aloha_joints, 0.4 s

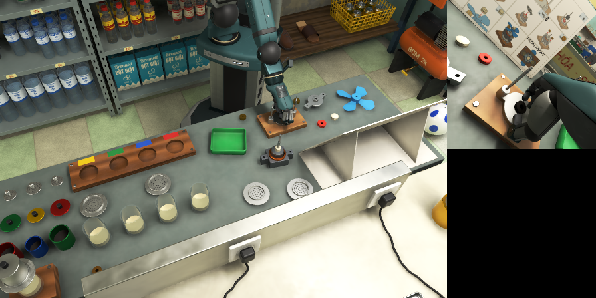R joints -46 15 123 5 0, 395 373 826, 0 0 -100, 69 73 0, 20, tips 17 22 106, 17 71 107, 6 44 74. Torso joints 471. Base. Camera 1288 557 1784, -56 -26 -79, -41 91 0
[-0.810, 0.257, 2.149, 0.091, -0.005, 0.21, 0.017, 0.022, 0.106, 0.017, 0.071, 0.107, 0.006, 0.044, 0.074, 0.471, 0.000, 0.000, 0.000]

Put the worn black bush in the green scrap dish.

[-0.810, 0.260, 2.149, 0.088, -0.006, 0.13, 0.018, 0.027, 0.106, 0.017, 0.065, 0.108, 0.006, 0.044, 0.074, 0.470, 0.000, 0.000, 0.000]
